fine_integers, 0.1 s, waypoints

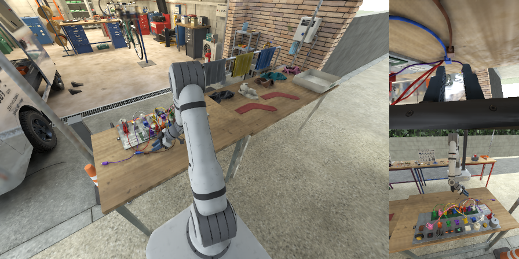R 559 23 60, 29 73 -62, -93 37 0, 24. Base. Camera -8 105 708, 60 -39 -70, -54 -84 0
55886,2290,5971,-13001,19242,6299,2358,0,0,0

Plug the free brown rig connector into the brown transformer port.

57630,5315,3642,-12996,19236,6265,2358,4,0,1
